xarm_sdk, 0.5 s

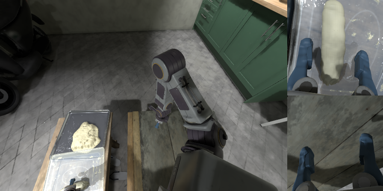R 199 -309 106, 0 0 -100, 0 -100 0, 72. L 473 237 52, 43 14 -89, 54 -83 13, 66. Base. Camera 192 -62 777, 25 -48 -84, -89 -46 0
right.set_servo_cartesian([199.0, -309.4, 106.2, 180.0, 0.0, 0.0])
right.set_gripper_position(850)
left.set_servo_cartesian([473.5, 237.2, 51.6, 171.5, -25.6, 37.0])
left.set_gripper_position(779)
base.move(0.0, 0.0, 0.0)

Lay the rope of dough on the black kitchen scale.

right.set_servo_cartesian([199.2, -309.3, 105.9, 180.0, 0.0, 0.0])
left.set_servo_cartesian([475.9, 238.4, 26.7, 171.2, -25.7, 37.0])
base.move(-0.1, 0.0, 0.0)
